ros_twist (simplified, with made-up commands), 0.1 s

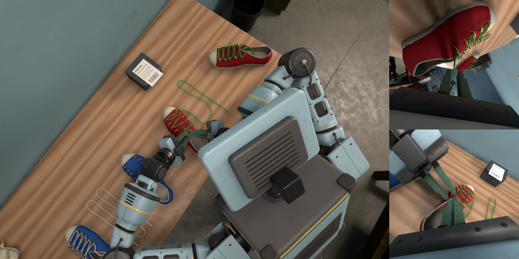R 447 52 150, 63 43 -65, 75 -54 38, 3. L 467 90 134, 17 -82 -55, 83 -18 53, 15. Base. Camera 321 182 1175, 14 -13 -98, -64 -77 1

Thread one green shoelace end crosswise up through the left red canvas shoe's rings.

right_twist: {linear: {x: 0.000, y: 0.000, z: 0.000}, angular: {x: 0.00, y: 0.00, z: 0.00}}
right_gripper: {position: 0.000}
left_twist: {linear: {x: 0.003, y: -0.031, z: -0.019}, angular: {x: -0.19, y: 0.16, z: 0.30}}
left_gripper: {position: 0.014}
cmd_vel: {linear: {x: 0.000, y: 0.000}, angular: {z: 0.00}}
